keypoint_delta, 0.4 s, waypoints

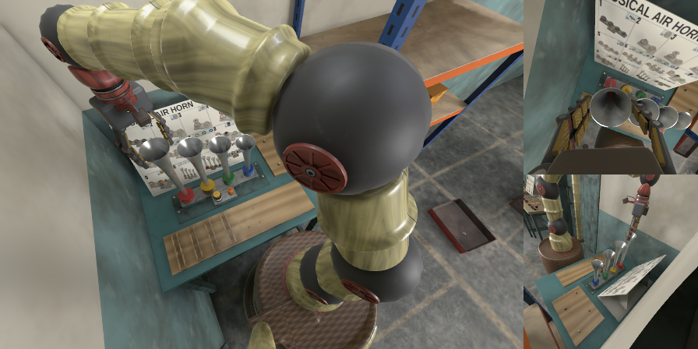R -281 456 347, 0 100 0, 63 0 78, 76. Camera 783, 0 86 51, 100 0 0

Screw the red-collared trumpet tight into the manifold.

R500501499468499581530500422
